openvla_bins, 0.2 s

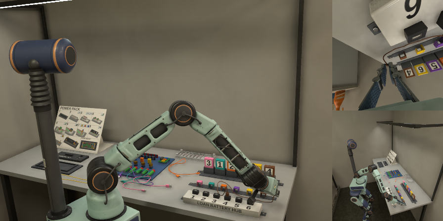R 468 356 1424, 53 41 74, -77 -12 62, 11. Base. Camera 1644, -6 -96 -26

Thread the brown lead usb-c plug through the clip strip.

128 128 128 128 128 128 0 128 128 128
